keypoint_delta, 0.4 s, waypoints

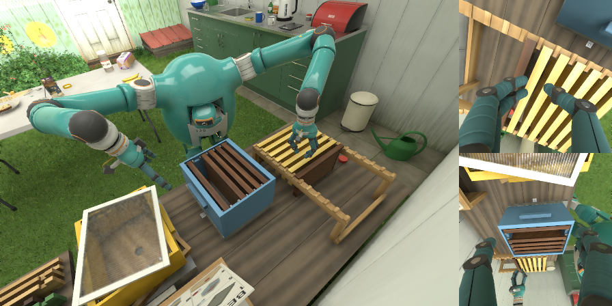R -262 468 415, 30 93 22, -57 -1 82, 126, tips 0 -75 146, 12 74 146, -12 74 146. L 247 603 593, 7 100 -5, -82 9 56, 25, tips 0 22 145, 12 -20 146, -12 -20 146. Base. Camera 1528, -6 70 71, 100 8 0

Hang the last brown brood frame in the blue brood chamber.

R500500500t500500500i500500500m500500500 L594528514499499511479502490t500500500i500500500m500500500 B500500500
